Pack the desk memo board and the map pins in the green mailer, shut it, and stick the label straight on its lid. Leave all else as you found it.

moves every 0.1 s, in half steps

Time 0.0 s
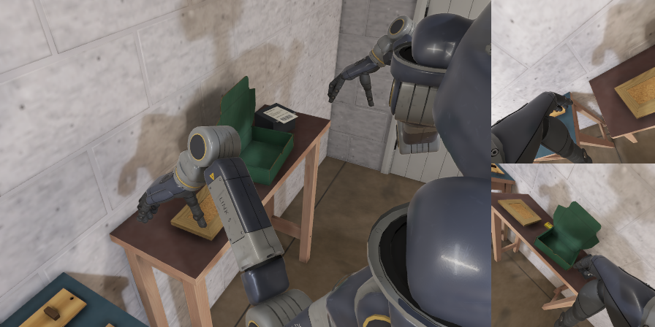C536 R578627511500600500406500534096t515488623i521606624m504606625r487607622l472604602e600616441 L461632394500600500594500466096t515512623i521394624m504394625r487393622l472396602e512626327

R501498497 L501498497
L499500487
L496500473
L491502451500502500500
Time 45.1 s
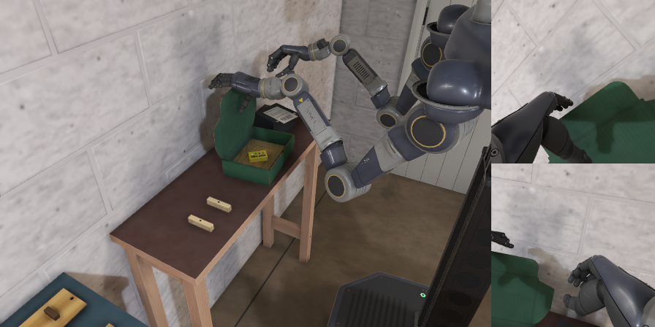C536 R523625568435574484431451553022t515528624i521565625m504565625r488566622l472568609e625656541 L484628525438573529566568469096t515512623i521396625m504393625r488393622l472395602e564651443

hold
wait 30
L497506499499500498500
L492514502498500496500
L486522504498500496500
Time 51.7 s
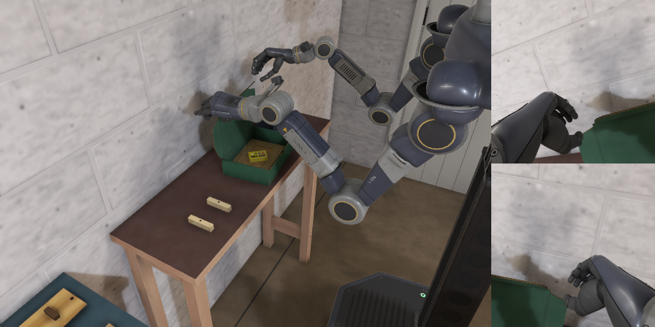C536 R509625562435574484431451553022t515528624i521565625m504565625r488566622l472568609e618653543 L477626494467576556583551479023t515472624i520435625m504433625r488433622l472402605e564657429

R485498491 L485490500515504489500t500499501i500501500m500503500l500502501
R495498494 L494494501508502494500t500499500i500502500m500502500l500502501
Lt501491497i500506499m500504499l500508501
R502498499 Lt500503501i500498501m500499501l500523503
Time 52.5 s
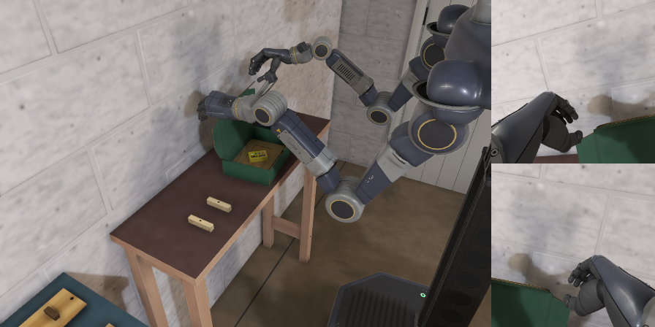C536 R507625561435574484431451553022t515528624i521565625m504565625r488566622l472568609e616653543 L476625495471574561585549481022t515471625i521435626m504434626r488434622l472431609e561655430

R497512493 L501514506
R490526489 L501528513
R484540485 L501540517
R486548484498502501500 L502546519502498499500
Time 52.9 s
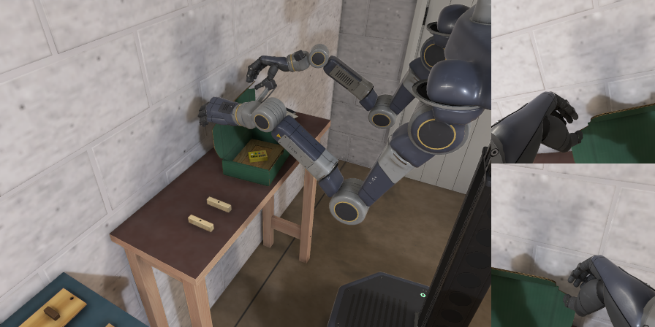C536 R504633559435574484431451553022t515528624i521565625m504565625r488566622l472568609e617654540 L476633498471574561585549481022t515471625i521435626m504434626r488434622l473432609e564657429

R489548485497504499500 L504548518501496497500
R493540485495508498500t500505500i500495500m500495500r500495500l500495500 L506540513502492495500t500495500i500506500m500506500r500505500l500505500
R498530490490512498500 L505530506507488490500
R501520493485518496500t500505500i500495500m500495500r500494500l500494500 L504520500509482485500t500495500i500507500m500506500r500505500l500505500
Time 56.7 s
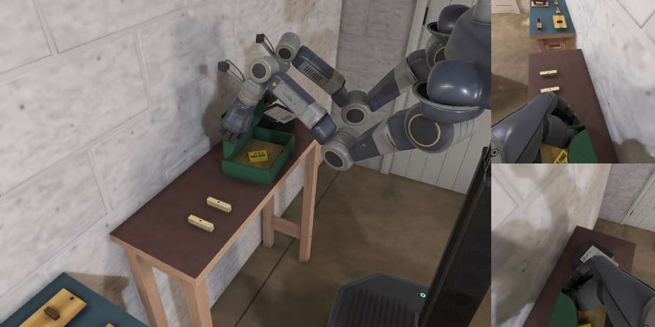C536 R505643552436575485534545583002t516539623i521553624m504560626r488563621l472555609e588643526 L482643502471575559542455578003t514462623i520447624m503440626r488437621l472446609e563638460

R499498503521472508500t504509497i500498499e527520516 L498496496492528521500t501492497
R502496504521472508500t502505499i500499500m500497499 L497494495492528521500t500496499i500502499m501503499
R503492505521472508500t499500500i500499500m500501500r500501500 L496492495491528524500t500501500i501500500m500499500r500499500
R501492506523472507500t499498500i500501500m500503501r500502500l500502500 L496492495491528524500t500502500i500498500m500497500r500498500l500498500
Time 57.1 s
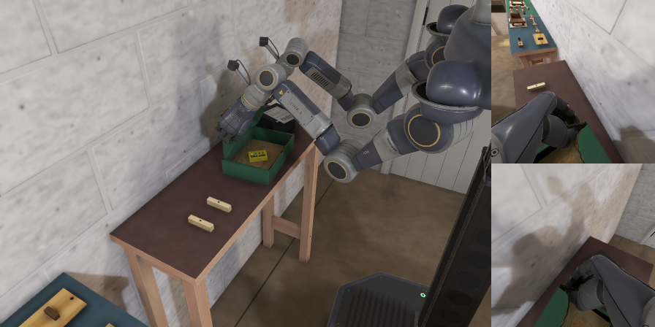C536 R505642553435575484512531594002t516538624i521554624m504559625r488562621l472555609e594647529 L481642502471574560565469570003t514462623i521447624m504441625r488437621l472446609e565645455

R500492504524472509500t500497500i500503500m500504501r500504500l500503500 L497492493490528522500t500503500i500497500m499495500r500497500l500497500
R501490506524472509500t500496500i500504500m500505500r500505500l500505500 L496492491489526523500t500504500i500496500m500495500r500496500l500495500
R503490505525474506500t500491501i500510501m500508500r500508500l500509500 L495490494490526522500t501509501i500489501m500492501r500492500l500491500
R503486505525474506500t500483501i500518501m500515500r500513500l500519500 L495486494490528522500t501517501i500481501m500486500r500484501l500482500
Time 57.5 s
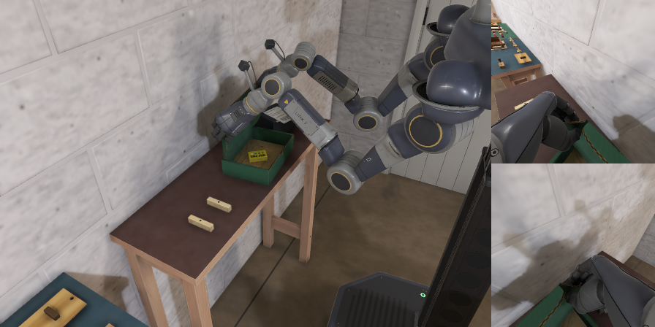C536 R505641555435574484490513599013t515533624i521559624m504565625r488569621l472560609e600651531 L479641501471574560582487556014t514467623i521441624m503435626r488432621l472440609e566649449

R501478506523472507500t500479501i500522501m500517500r500514501l499519501 L496478491489528523500t501521501i500477501m500483500r500484501l500477501
R503470507523472507500t500483500i500517501r500512500l499517500 L496470491489526523500r500488500l500484500
R505462506523474507500i500509500r500505500l501510499 L496462491490526522500t500509500r500496500l501490499
R505460506523474507500m500502500 L498462490490526522500i500497500r500501500l500495499
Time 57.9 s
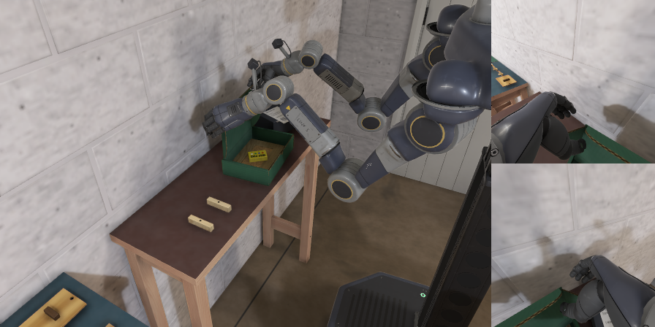C536 R505634557435574484469494595053t515513625i521581626m504581626r488584622l471582610e604652533 L478634499471574560593506537053t515487624i521419625m503418626r488415622l472418610e566652444

R506462508525474506500 L499464489489526523500
R507468510525474506500 L498468486489526523500l500499500
R509476514528474507500 L494476483489524523500m501500500
R512484516528476507500 L493484481487524524500
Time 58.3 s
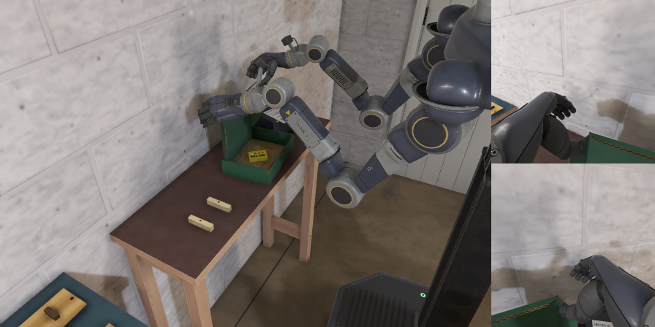C536 R506627560435575486452474584055t515511624i521582625m504582626r488583622l472584609e608653536 L477628496469574560595526517056t515489624i521418625m504418626r488417622l472415609e564653440

R512490516528478507500 L494490478486524526500
R510492517528478507500 L494492477488522526500
R511492519528478507500 L494492477488522526500
R513492518528478507500 L494490477488522526500
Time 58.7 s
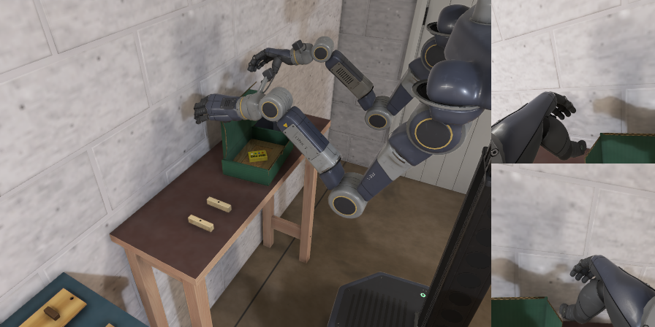C536 R509625564433574490440455566055t515511624i521582625m504582626r488583622l472584609e614654538 L475626492465574558589545496056t515489624i521418625m504418626r488417622l472415609e564656433

R513492518528476507500e529500520 L494492477486522526500
R510494517529476506500e528496522 L493494481486522526500
R508496512529478506500 L496498486485522525500
R503504505529478504500 L497506493485522525500
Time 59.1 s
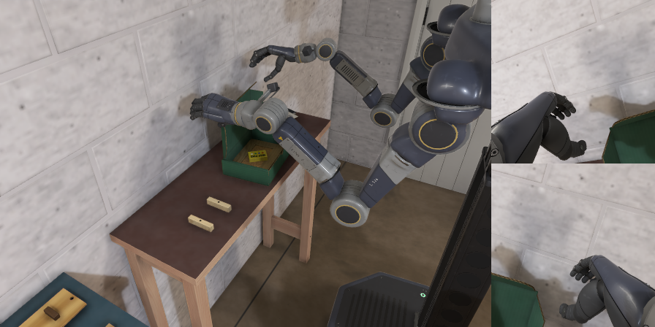C536 R511624568431572495433440543055t515511624i521582625m504582626r488583622l472584609e620654542 L473624488460573556576560476056t515489624i521418625m504418626r488417622l472415609e564657427

R495512498530478504500 L496512502483522525500
R490516493530480504500 L498518510482522524500
R489520490529480502500 L499520516482522524500
R488522488529480502500 L500520515482520524500
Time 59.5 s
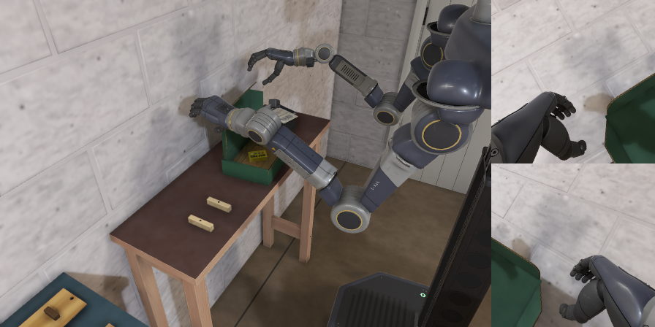C536 R508628567431572500429432517055t515511624i521582625m504582626r488583622l472584609e623654544 L472628490456572554558569456056t515489624i521418625m504418626r488417622l472415609e563657423

R489520490529480502500 L500520513482518524500
R491516491525484502500 L501516511487516519500
R495510494516488501500 L502510508491512513500
R497504495510494502500 L502506504494506507500
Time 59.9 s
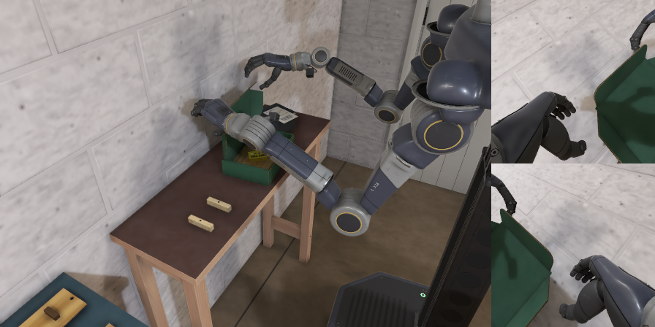C536 R506632566430571504429430495055t515511624i521582625m504582626r488583622l472584609e624653546 L471632493452571552542570443056t515489624i521418625m504418626r488417622l472415609e562657421

R500500496504498500500 L503500501497502503500
hold
hold
hold
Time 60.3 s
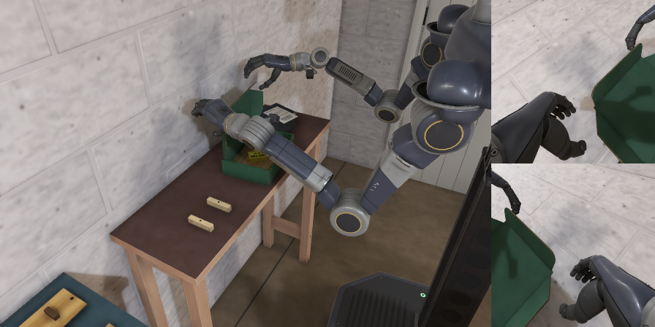C536 R506632566430571505429430493055t515511624i521582625m504582626r488583622l472584609e624653547 L471632493451571551540570441056t515489624i521418625m504418626r488417622l472415609e562657420

R500502496504496500500 L503502503497504503500
R499508489509492500500 L508508507494508507500
R498514481516488501500 L512514512490512511500
R497518475522484501500 L516518515485516516500
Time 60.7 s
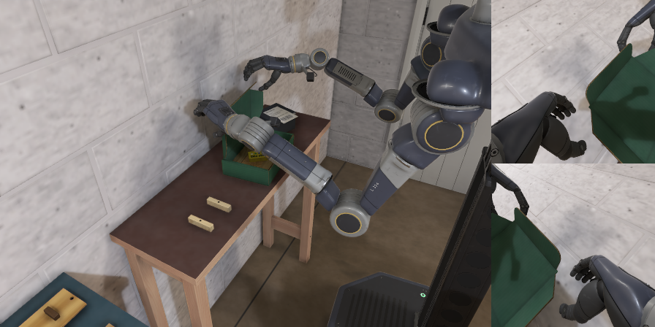C536 R505634564429570506430430484055t515511624i521582625m504582626r488583622l472584609e624653547 L473634495450570551533569436056t515489624i521418625m504418626r488417622l472415609e562657420

R498518472522482501500 L520518519486518517500
R498516472520482500500 L523516520488516517500
R502512471515488500500 L525512517490512511500
R507506468509494500500 L527506516494506505500
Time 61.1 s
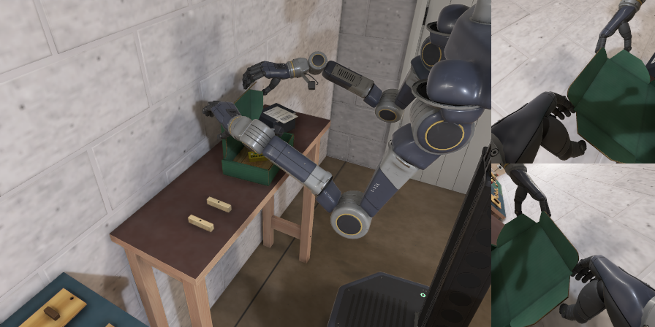C536 R504638558428569508433434466055t515511624i521582625m504582626r488583622l472584609e625653547 L477638499448569550517566426056t515489624i521418625m504418626r488417622l472415609e563658419

R509502467 L528502513
R510500469 L530500513501502502500
R509502467500498500500t500501500e508506494 L530502513
R508504465i500501500 L531502514t501498500
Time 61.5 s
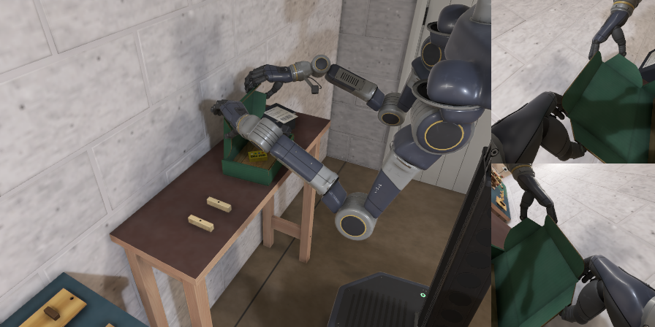C536 R506638552428569508433435464058t515508624i521582625m504582626r488583622l472584609e627655544 L483638502447569550515565426058t514491624i520418625m504418626r488417622l472415609e566659419

R508506465t500504500 L532506516499502498500t501497500i501500500
R508508461499496498500t501505500 L533508518499504498500t502496500i502500500
R512510464498492496500i501498500m500499500r500493500l500494500 L533510514499508498500t502495500
R516514468498488496500t502509500i501495500m500497499 L535514508498512496500t502494500
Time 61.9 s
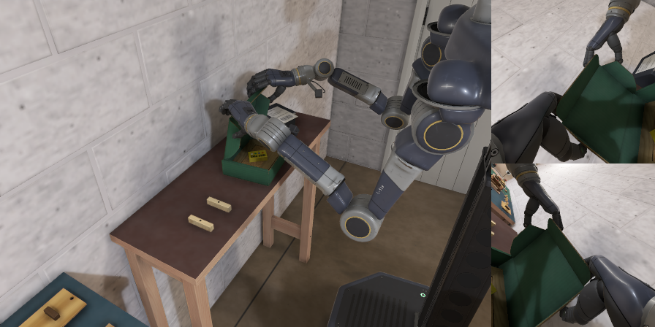C536 R508640545429570506433436463059t513508624i520582625m504582626r488582622l472583609e628657541 L489640504449570551514565425060t514492624i520418625m504418626r488417622l472415609e569661418

R522520472498486496500t502514499i501493499m500496499 L536520501497514495500t503493500
R528526474497482495500i501495500 L538526496497518495500t503492500i502500500
R529530478498480492500t503510500i501497500r500498500l500498500 L536530492497520495500t504492501i502500500
R528532480498478492500t502506500i501499500 L533532489497520493500
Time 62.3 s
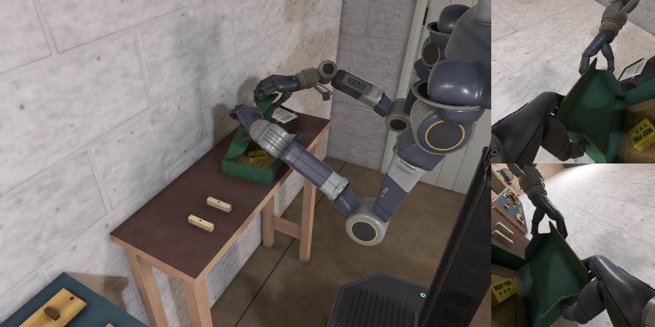C536 R514645541431572497436437456051t513513624i520579625m504578625r488576622l472578609e631658539 L496645503458572555507563423057t513489624i522417625m504418626r488417622l472415609e572662416

R527536483498478492500t502502500m500501500r500499500 L530534488495522494500t505494500
R526536486498480492500t502501500i500500501 L527536487495520494500t505496500i499501500
R525538488498482492500t503500500 L525538486497518493500t505497500
R523540492498484492500t503500500 L521538488497516495500t505498500
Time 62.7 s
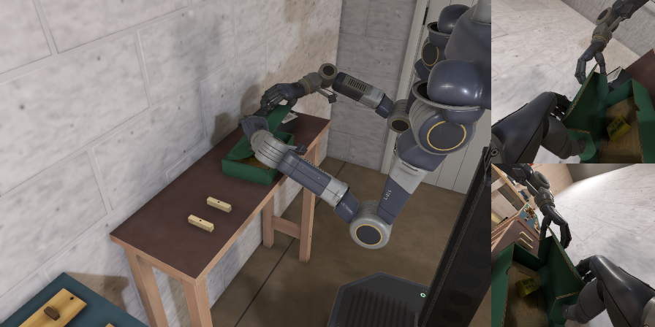C536 R520653538436575486440440447052t513512624i521579626m504579625r488575622l472577609e633659538 L502653500470576558498560420053t514486624i522418625m504418626r488417622l472415609e574663414

R517538494499488494500i500501500m500501501 L516538488498512496500
R515536495498492496500 L513534490498508496500t504499500
R512528497499494498500t502500500 L510526493498506496500
R508516498 L506518495t504500500
